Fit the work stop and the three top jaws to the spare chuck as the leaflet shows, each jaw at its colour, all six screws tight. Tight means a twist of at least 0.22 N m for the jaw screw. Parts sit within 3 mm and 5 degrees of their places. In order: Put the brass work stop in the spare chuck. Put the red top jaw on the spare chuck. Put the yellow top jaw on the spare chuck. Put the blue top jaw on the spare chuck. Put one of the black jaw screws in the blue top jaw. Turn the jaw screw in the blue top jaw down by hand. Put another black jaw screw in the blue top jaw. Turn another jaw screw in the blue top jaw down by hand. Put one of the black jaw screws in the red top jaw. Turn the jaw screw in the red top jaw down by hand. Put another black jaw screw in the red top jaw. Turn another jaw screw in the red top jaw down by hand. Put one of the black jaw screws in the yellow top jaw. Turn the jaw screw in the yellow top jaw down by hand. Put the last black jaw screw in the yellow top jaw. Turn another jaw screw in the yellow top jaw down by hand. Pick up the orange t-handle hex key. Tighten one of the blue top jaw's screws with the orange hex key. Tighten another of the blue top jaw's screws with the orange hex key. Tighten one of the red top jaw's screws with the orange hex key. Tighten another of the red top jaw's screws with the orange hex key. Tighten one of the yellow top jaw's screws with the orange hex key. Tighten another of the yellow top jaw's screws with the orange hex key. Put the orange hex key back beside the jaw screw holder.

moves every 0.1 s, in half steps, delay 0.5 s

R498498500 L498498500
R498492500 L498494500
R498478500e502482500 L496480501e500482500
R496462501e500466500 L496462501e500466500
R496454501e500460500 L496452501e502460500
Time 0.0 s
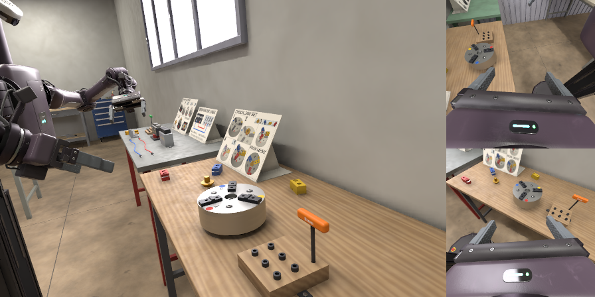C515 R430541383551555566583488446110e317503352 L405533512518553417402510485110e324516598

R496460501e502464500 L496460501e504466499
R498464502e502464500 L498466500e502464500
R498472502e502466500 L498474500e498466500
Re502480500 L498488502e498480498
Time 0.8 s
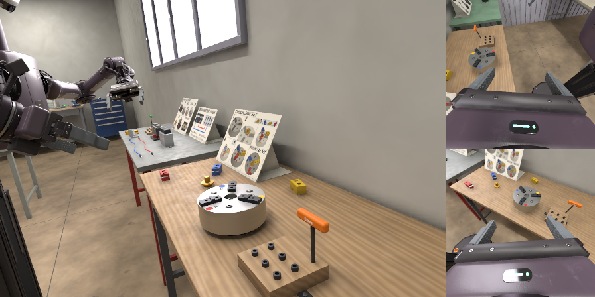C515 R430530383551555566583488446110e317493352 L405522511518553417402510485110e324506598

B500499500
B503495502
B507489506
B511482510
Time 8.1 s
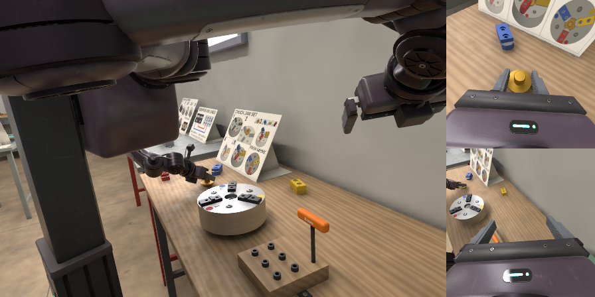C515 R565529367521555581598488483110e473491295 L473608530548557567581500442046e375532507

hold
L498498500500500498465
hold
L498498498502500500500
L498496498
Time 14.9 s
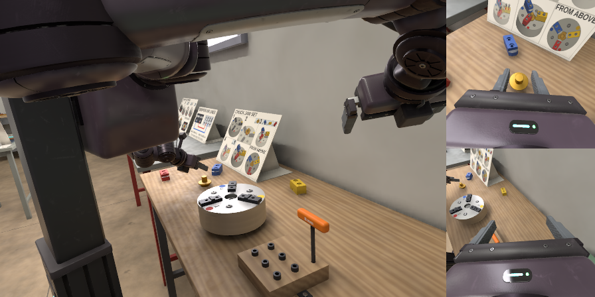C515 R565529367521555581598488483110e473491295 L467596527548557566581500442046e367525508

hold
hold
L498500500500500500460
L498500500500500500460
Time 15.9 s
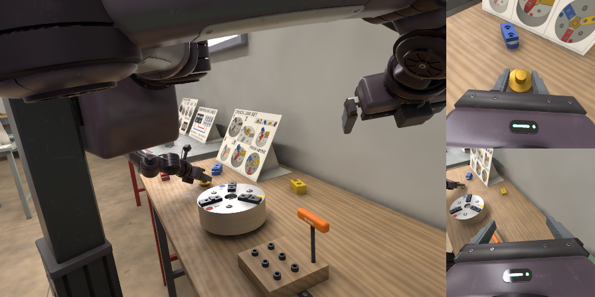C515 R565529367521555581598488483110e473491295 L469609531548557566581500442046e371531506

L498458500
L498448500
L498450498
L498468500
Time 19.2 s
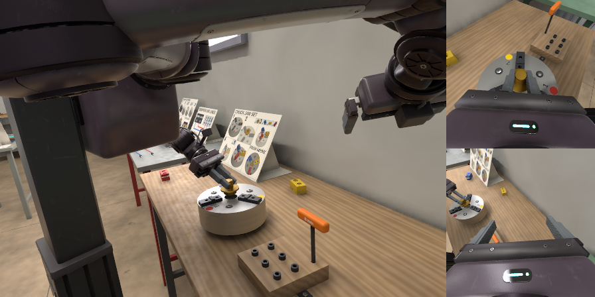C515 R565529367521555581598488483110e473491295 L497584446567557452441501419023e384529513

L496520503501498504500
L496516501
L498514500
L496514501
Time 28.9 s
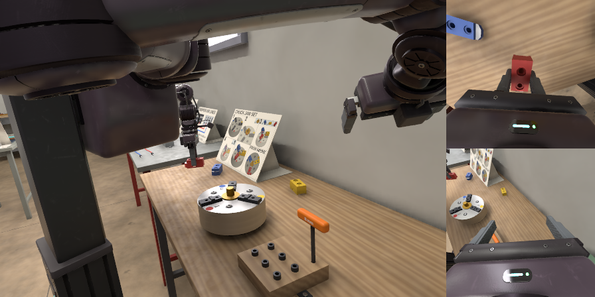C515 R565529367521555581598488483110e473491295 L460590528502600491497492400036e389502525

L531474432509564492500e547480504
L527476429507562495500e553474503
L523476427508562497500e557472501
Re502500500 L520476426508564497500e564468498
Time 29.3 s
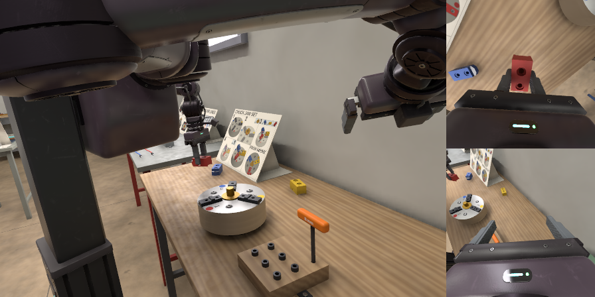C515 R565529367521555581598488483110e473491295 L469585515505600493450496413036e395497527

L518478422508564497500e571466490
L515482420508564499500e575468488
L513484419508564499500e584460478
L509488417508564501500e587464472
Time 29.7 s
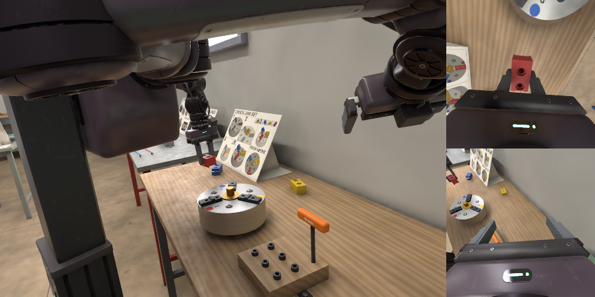C515 R565529367521555581598488483110e473491295 L476581500506600496415503447036e405492528

L506490416507564503500e588478465
L502494415505564503500e585486460
L500496415503564504500e585468448
L496502415503564504500e582472442
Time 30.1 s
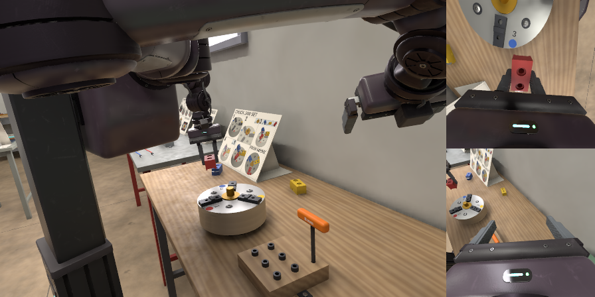C515 R565529367521555581598488483110e473490295 L481577481507600500400507500036e421485526

L495506418501564506500e575488441
L492514426499562506500
L492520440499558504500
L494526463498542502500
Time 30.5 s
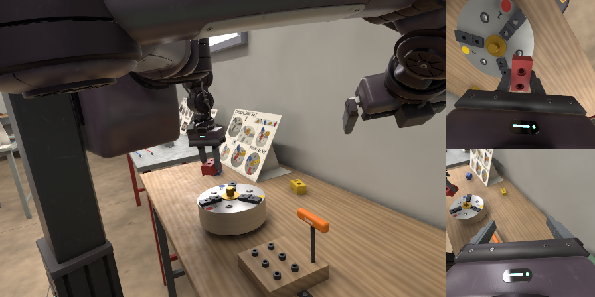C515 R565529367521555581598488483110e473490295 L482576462505600502412504548036e440479519

L495528483498522502500
L497518494500508500500
hold
hold
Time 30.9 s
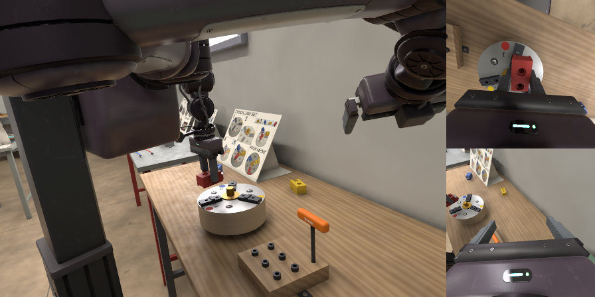C515 R565529367521555581598488482110e473491295 L481579445501600501444500583036e456476507

L498494500500500500500
hold
L498496500
L496504501500502500500
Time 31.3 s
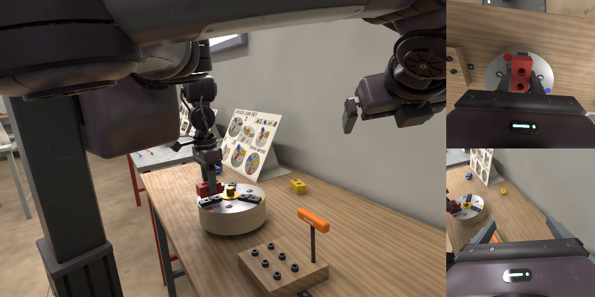C515 R565529367521555581598488483110e473491295 L481584441500600501458499591036e461479502

L494514503e504504497
L496516503e505500495
L496514501e507496493
L498512498e507494493
L498508500e507494491
L498502500e503496495
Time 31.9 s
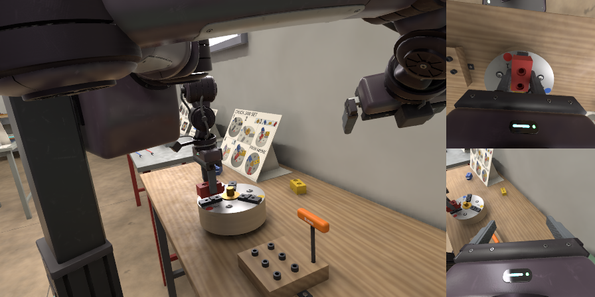C515 R565529367521555581598488483110e473491295 L481585441500600501459499591036e461480502

L496498501498500498500e498498500
Le498498500
hold
L498502500500500500515
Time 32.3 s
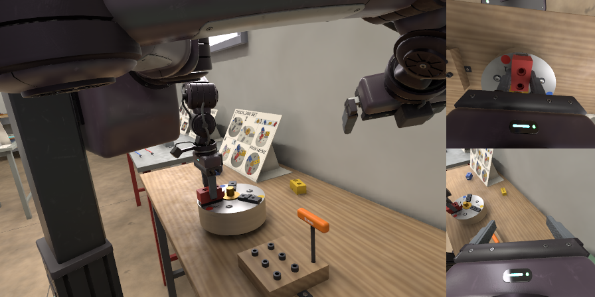C515 R565529367521555581598488483110e473490295 L481589441500600501459499591036e463480501

L498502500500500500512
hold
hold
hold
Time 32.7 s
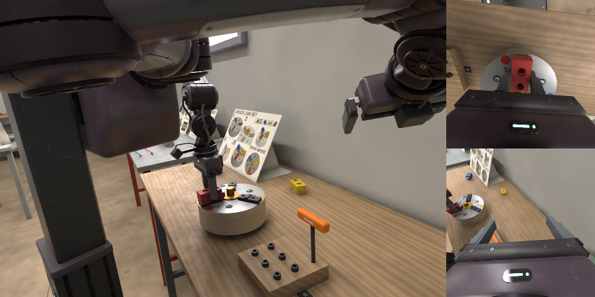C515 R565529367521555581598488483110e473490295 L481590442500600500459500591036e463479500

hold
R498500500500500500460 L496494499
R511510502500498500460 L496478499
R529524505500498500460 L498460500500498500522
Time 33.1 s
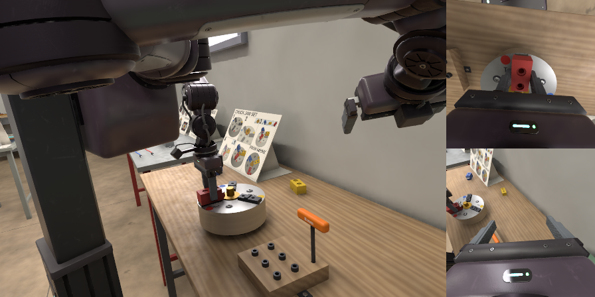C515 R565529367521555581598488483110e473490295 L481590442500600500459500591046e463479500

R548542510500496502500 L496436503498490502500
R564558518500496502460e587510502 L495416505497476507500
R563570536498496502463 L493406505494460511500
R554572556498494500500 L491402508488448516500
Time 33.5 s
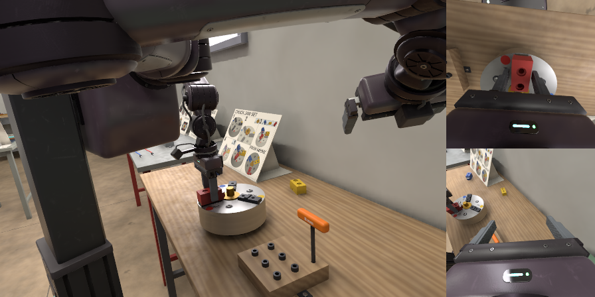C515 R565529367521555581598488483110e473490295 L481590441500600500459500591048e463479500

R537570577498494500500 L486402516486442516500
R519564590500494502500 L484406523484440515500
R504556599500494502500e576516528 L483410529484440511500
R493552603500494500500 L482412537482442511500
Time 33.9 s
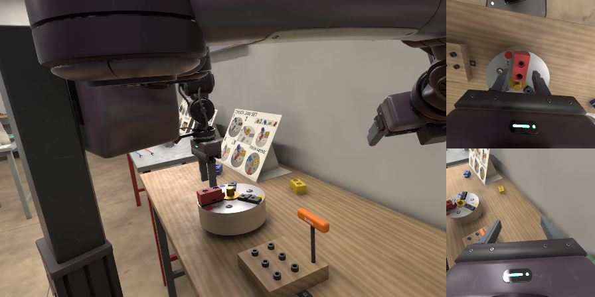C515 R573536369518555582598489485086e487491294 L481579442499600499454500589050e458471503

R485546604500496500500 L480418548481442509500
R477542605500496502500 L477428558481440507500
R471538608498494502500 L475440569480440503500e371516527
R469536608498494502500 L474450575480442501500
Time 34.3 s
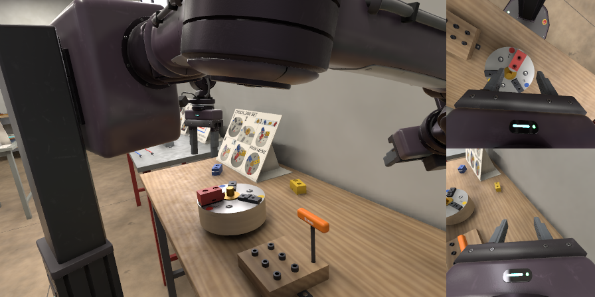C515 R585553382513556582599491490056e506493299 L479558444491599489423500564070e444465513

R467534607500494502500 L475460579480442499500
R465534605500494502500 L475468583479442497500
R465532605500494502500 L474478587481442495500
R463534607500494502500 L474484589483442493500
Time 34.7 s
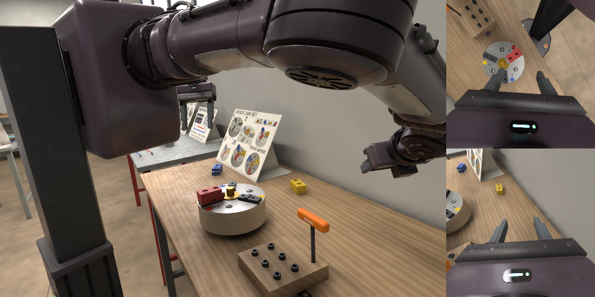C515 R583566407507556583600493496056e522494306 L475538455494595469402500519070e419466523

R463532607500494502500 L474488591482442491500
R463532605500494502500 L475492593484442490500
R465532605500494502500 L475496595486444488500
R465532605500494502500 L477496595488444486500
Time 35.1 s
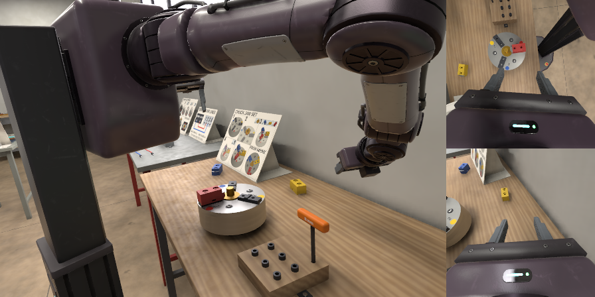C515 R577574431502557582600495501056e538493320 L471529473512589456403501474070e389474524

R465532605498494502500e522526608 L477494597489442484500
R465532605498494502500e512528610 L476494599491442483500
R468530599500494502500e503532603 L474496602493442483500e454532443
R470532586500496502500 L474496600495442481500e460538444
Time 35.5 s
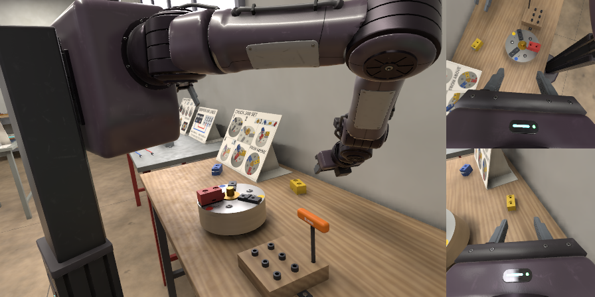C515 R570582455497557582600497506056e550496340 L465526494538581455424500435070e365485516

R479530560500498500500 L475496597499442480500
R489526532500498500500 L476496591501446482500
R497516509 L480506564500460488500
R500504500 L489514534501476492500
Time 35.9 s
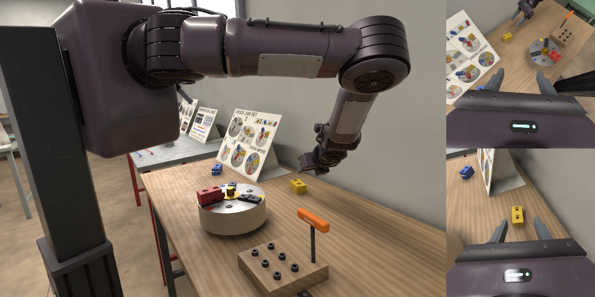C515 R562589479491557581599499511056e555502363 L461525516564571471459500409070e350493503

L496512515501488496500
hold
hold
hold
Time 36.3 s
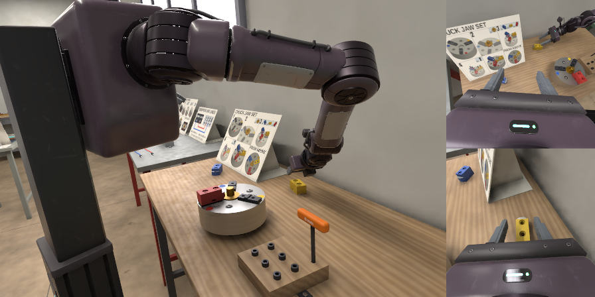C515 R558597493488558581599500514056e553509377 L455525538580560500500500400070e342500492

hold
hold
R501496494 L503496491
hold
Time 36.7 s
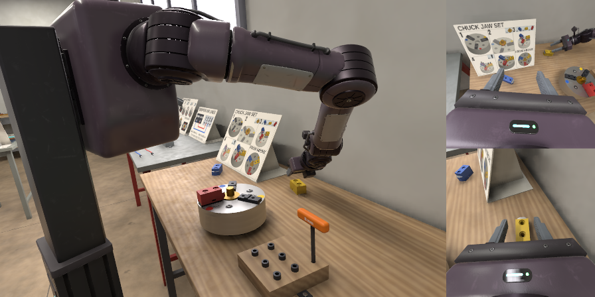C515 R558597493488557581599500514056e553509378 L454527543581557510512499401070e340501488

hold
hold
R498516502
R497536509500502500500
R498550511
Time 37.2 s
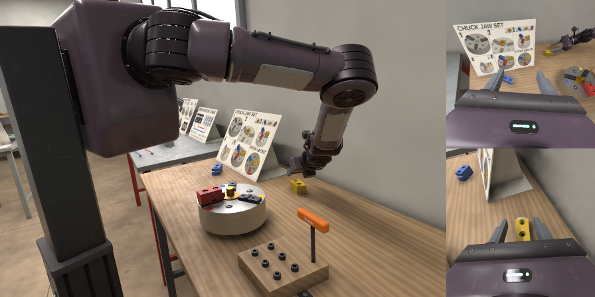C515 R558597493488557581599500514056e553509378 L454527543581557510512500401070e340501488

R500550512502502500500
R501542506
R500530498
R501514496
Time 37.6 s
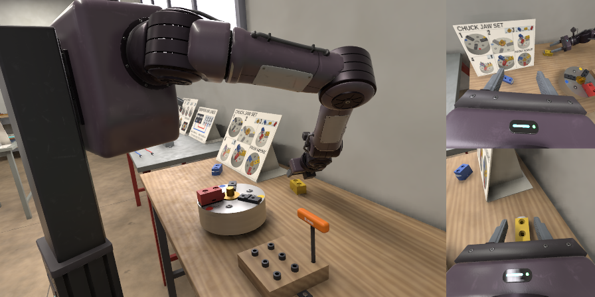C515 R558600494488558581599500514056e553510379 L454527543581557510512500401070e340501488

hold
hold
R500498498500500500460
R500498498500500500460
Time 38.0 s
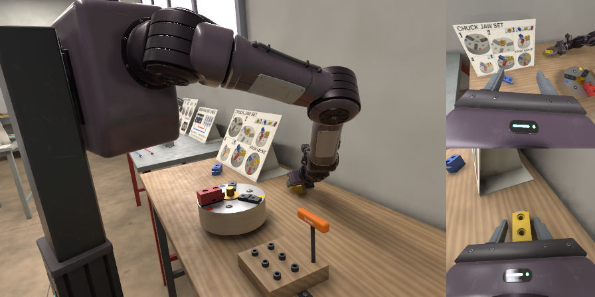C515 R558609496489557581599500513056e549518384 L454527543581557509512500401070e340501488

R500498498500500500460
hold
R500498498500500500460
R500498498500500500490
R500494498500500500490
R500478498500500500490
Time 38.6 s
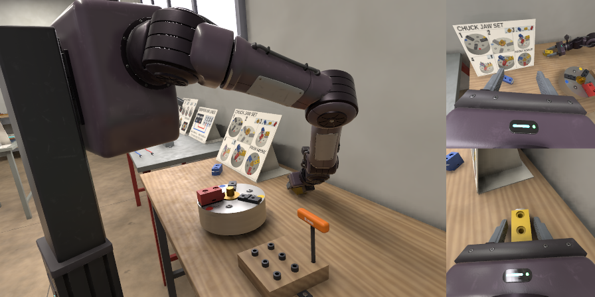C515 R558611496489557581599500513056e548519385 L454527543581557509512500401070e340501488

R500458498
R500444498
R499444496
R499462496
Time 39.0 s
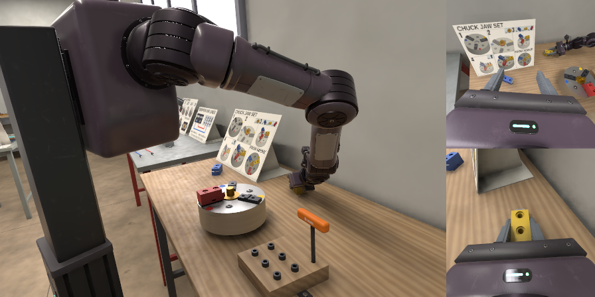C515 R558611496489557581599500513036e548519385 L454527543581557509512500401070e340501488

hold
hold
hold
hold
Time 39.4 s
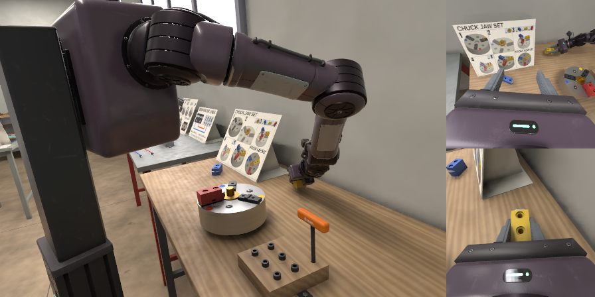C515 R558605496489558581599500513036e551515382 L454527543581557509512500401070e340501488

hold
R495476495502494500500
R490452487502488500500
R480428475502480500500
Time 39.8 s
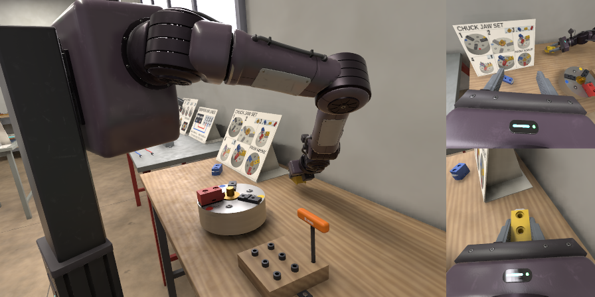C515 R558601496489558581599500513036e552512381 L454527543581557509512500401070e340501488

R463418458500472500500
R443426438500468500500
R428444423500466500500
R419464412502466500500e503460447
R418476408502466502500e500472449
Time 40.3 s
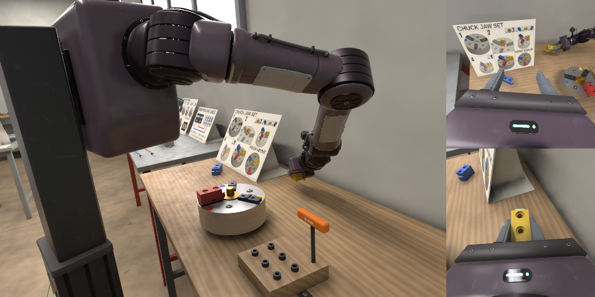C515 R557596495486557581598500517036e553509379 L454527543581557509512500401070e340501488

R416488406500466502500e495492444
R416494406500466500500
R415498404500466500500e489502447
R415498404500466500500
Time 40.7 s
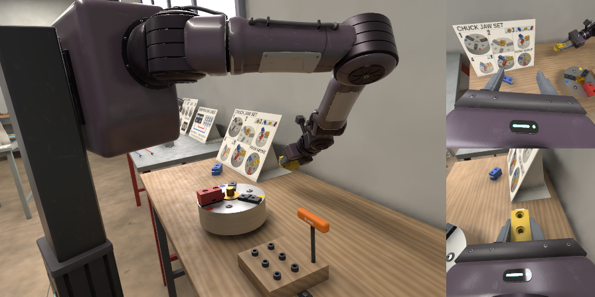C515 R547583485471558576593500536036e556498367 L454527543581557509512500401070e340501488

R418500406500468502500
R427502415500470502500e491504467
R449512439500478500500e493512483 Le503504506
R470520464500486500500
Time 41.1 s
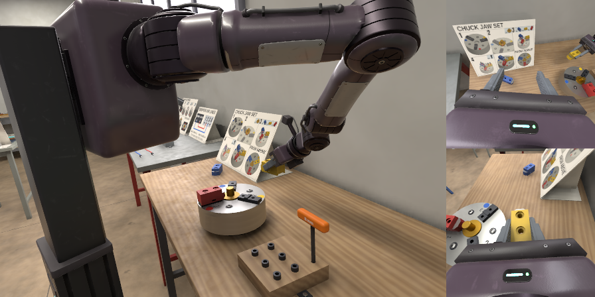C515 R529579466453557567581499558036e555493355 L454527543581557509512500401070e340501488

R485516482
hold
hold
hold
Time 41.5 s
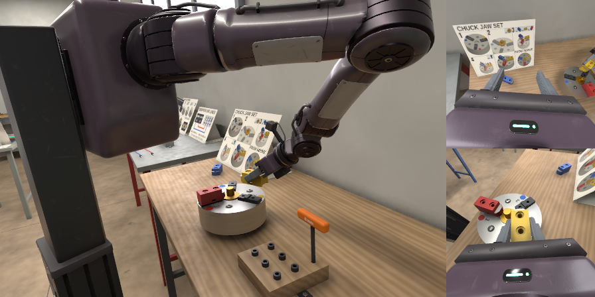C515 R510579445437557552563499577036e552494345 L454527543581557509512500401070e340501488

hold
hold
R500498498
hold
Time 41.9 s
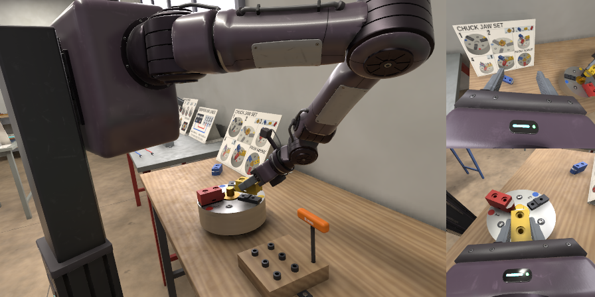C515 R506582440434557548558499581036e552495344 L454527543581557509512500401070e340502489

R498498498
hold
R500496498
hold
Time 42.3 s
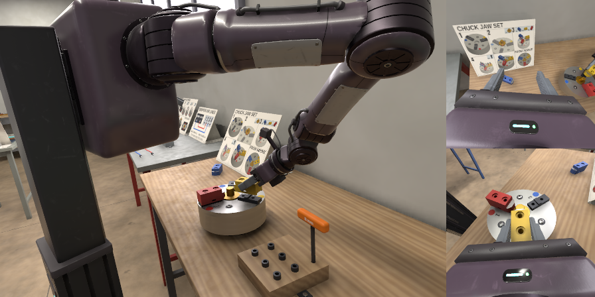C515 R506582440434557548558499581036e552495344 L454527543581557510512500401070e340502488

R500502498
R499510496498500502500
R499516496
R502516498
R499514496
R499510496
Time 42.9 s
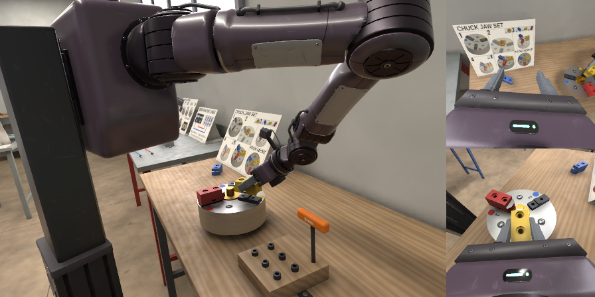C515 R506583440434557548558499581036e552495345 L454527543581557509512500401070e340502488

R502506498
hold
R500500498
hold
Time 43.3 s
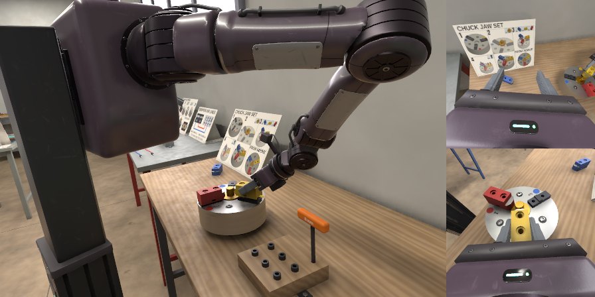C515 R506586440433557548558500581036e552497347 L454527543581557510512500401070e340502488

hold
R500502498500502500514
R500502498500502500512
hold
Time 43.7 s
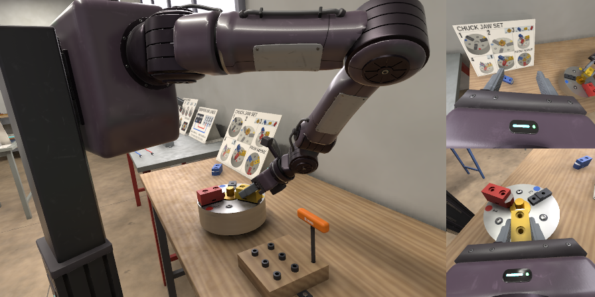C515 R506588440433557548558500581036e552498347 L454527543581557510512500401070e340502488

hold
hold
hold
hold
hold
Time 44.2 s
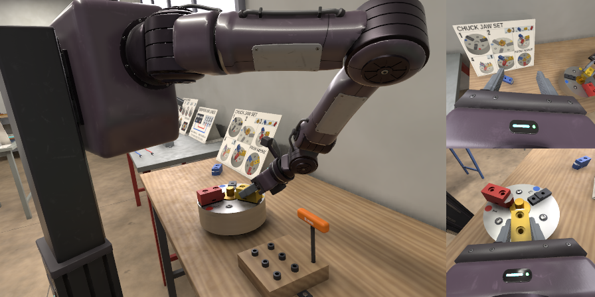C515 R506588440434557548559500581036e552498347 L454527543581557510512500401070e340502489

R498494498 L499494496
R500486498e501488504 L500486498e501486504
R500474498e501474504 L500474498e501472504
R500462498e500466502 L500462498e503464504
R499454496e500458500 L499452496e503458504
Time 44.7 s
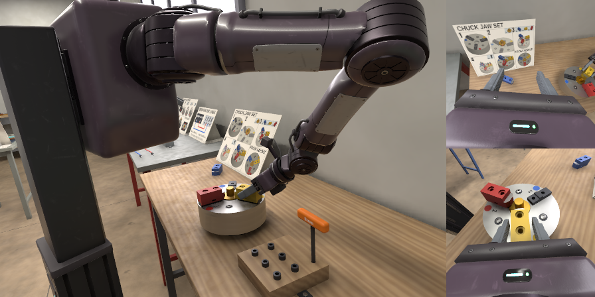C515 R506589440434557548559500581048e552498347 L454527543581557510512500401070e340502488

R499448496e500452500 L499446496e503452504
R500450498e500454502 L499448496e501452504
R500454498e500458502 L500454498e501456504
R500460498e501464504 L500460498e503460504
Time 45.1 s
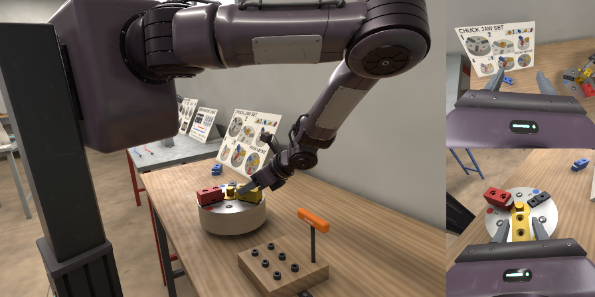C515 R506585440434557548559500581048e552495347 L454524543581557510512500401070e340499489

R500462498e501462504 L500460498e502458502
R500458498e501458504 L497456496e500456502
R500456498e501458504 L497456496e500458502
R498458498e501460504 L499458496e503458504
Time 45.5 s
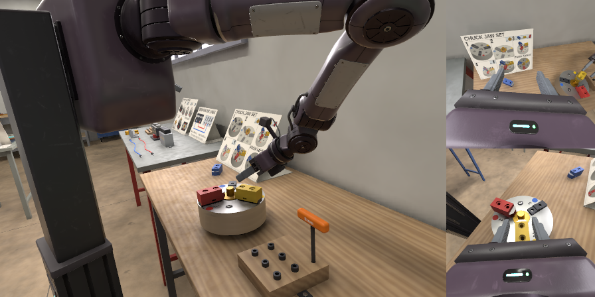C515 R506575440434557548559500581048e552485346 L454513543581557510512500401070e341490489

R498456498e501458504 L500456498e503454504
R500454498e500456502 L500454498e501452504
R500460498e501460504 L500458498e501458504
R500464498e501464504 L499464496e503462504
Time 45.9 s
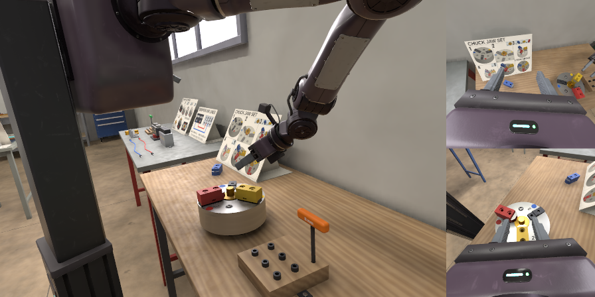C515 R506565440434557548559500581048e552476346 L454503543581557510512500401070e341481489

R500470498e501466508 L499468496e500460500
R499480496e501476508 L499480496e500470500
hold
hold
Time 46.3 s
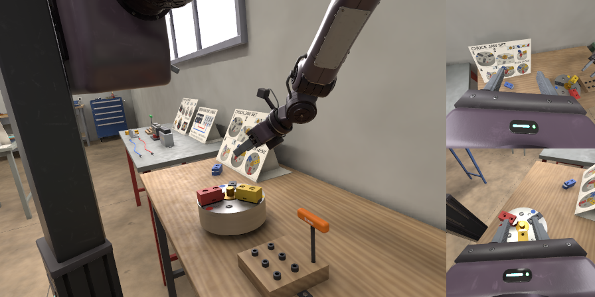C515 R506556440434557548559500581048e552466346 L454495543581557510512500401070e341471489

hold
hold
R500498498
R504492497500504500521 L502504500500498502487
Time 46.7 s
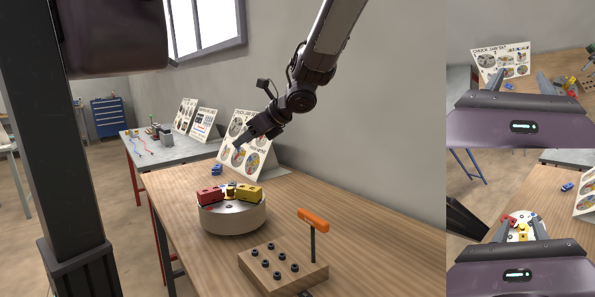C515 R506550440434557548559500581048e552459347 L454489543581557509512500401070e340464488

R516478497500518500500 L507522505501492504500
R538468496500534500522 L516548512499484506486
R567472489500548500500 L527572518498474511500
R591482487502558500500 L534590523498466512500
R603492485502564500500 L537604526496462515500e538480559
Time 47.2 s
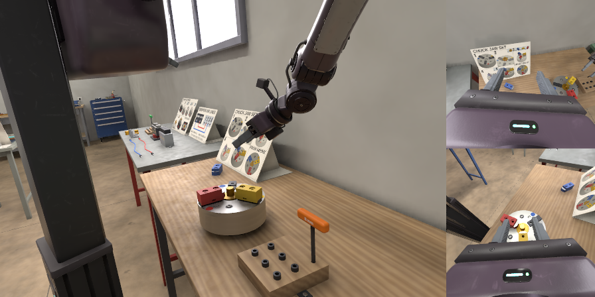C515 R506550440434557548559500581048e552459347 L454489543581557510512500401070e340464488

R609498482500566500500 L537612530494462515500
R609500482500564500500 L538612532494460513500
R609498482500564500500 L533614531492460513500
R608498480500564498500 L533612527492460513500
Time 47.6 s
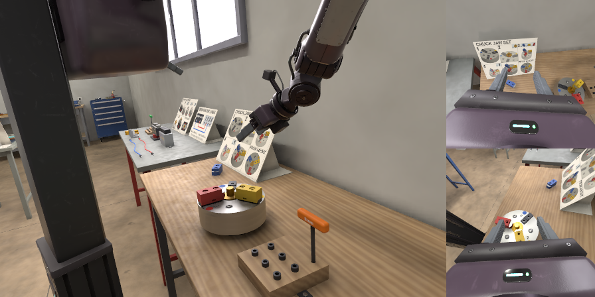C515 R515545440447557562576500565070e547458335 L458499546577562518523499403056e342461492

R606498477500566498500 L532612525492460513500e622494577
R603500475502564500500 L532612523490462512500e632512561
R591506475502556500500 L530614519487462510500e634524549
R564514481500540498500 L525614518487460510500e633534535
